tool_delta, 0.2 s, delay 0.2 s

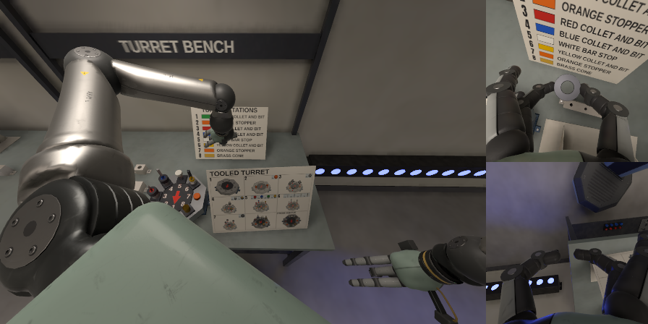R 393 551 49, -6 100 0, -100 -6 3, 18, tips 0 -19 129, 23 102 129, 0 17 131, -23 102 129. L -94 501 556, -11 82 56, 98 1 19, 34, tips 0 27 144, 23 -77 145, 0 -24 146, -23 -79 145. Base. Head 32 50. Camera 753, 0 77 64, 100 0 0

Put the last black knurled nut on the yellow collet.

R500500500500500500499t500500500i500500500m500500500r500500500 L500500500500500500485t500474490i500499500m500539481r500500500 B494489611
